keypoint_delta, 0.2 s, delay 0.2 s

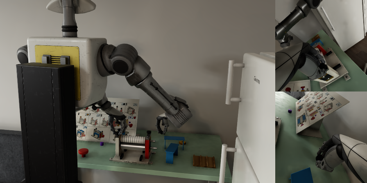R 162 622 1661, -2 100 4, -66 -4 75, 17, tips 16 34 134, 26 67 135, 7 66 135, -11 45 61. L -107 554 1463, 3 100 3, -98 2 18, 17, tips 16 -34 134, 26 -66 135, 7 -68 135, -11 -46 60. Base. Camera 707, 0 21 98, 100 -1 0

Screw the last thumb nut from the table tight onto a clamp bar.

R450435460491499511506500484t501518494i498489496m500493496r500501499 L500501500515499498486500503t495482494i499507498m500510496r500501501 B500500500
